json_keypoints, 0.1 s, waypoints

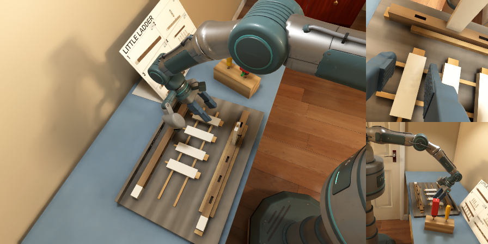R 592 36 80, -57 -15 -80, -27 96 1, 46. Base. Camera 301 381 800, 41 -32 -85, -75 -66 -11
{"arm": {"points": [660.8, 54.1, 176.5, 600.7, 4.3, 79.6, 583.0, 67.4, 80.3]}, "base": [0.0, 0.0, 0.000]}

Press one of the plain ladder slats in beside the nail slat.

{"arm": {"points": [660.0, 53.3, 140.3, 600.1, 3.5, 43.3, 582.4, 66.6, 44.0]}, "base": [0.1, 0.0, 0.000]}
